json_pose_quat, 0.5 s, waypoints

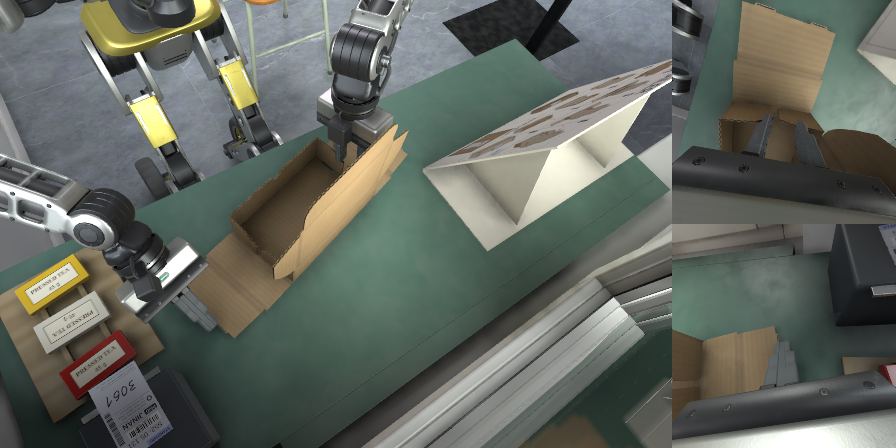R 607 -241 16, 68 19 -71, 24 -97 -3, 0. L 514 90 63, 16 0 -99, 96 25 15, 33. Base. Camera 788 -217 663, -29 32 -90, 58 81 11
{"right": {"position": [0.607, -0.241, 0.016], "rotation": [0.059, -0.918, -0.105, -0.377], "gripper": 0.000}, "left": {"position": [0.514, 0.090, 0.063], "rotation": [0.063, 0.611, 0.788, 0.048], "gripper": 0.033}, "base": [0.000, 0.000, 0.000]}

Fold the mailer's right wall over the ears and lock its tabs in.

{"right": {"position": [0.606, -0.233, 0.033], "rotation": [0.114, -0.918, -0.089, -0.369]}, "left": {"position": [0.514, 0.092, 0.047], "rotation": [0.053, 0.612, 0.788, 0.042], "gripper": 0.037}}
